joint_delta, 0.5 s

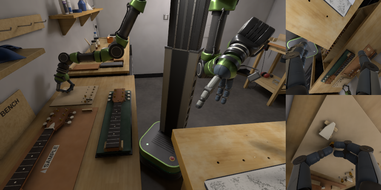R joints 47 22 67 31 -63 134, 507 -587 19, 0 9 -100, -99 11 1, 1, tips 0 -10 130, 12 10 131, -12 7 130. L joints 32 -3 141 40 -92 149, 441 322 274, 27 -9 -96, 91 -31 29, 126, tips 0 75 145, 12 -74 147, -12 -74 147. Torso joints 756. Base. Camera 880 360 557, -67 -49 -56, -58 81 -2

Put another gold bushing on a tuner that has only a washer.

R491456683490359536499t500503499i500496498m500500500 L501500500501500500500 B500500500
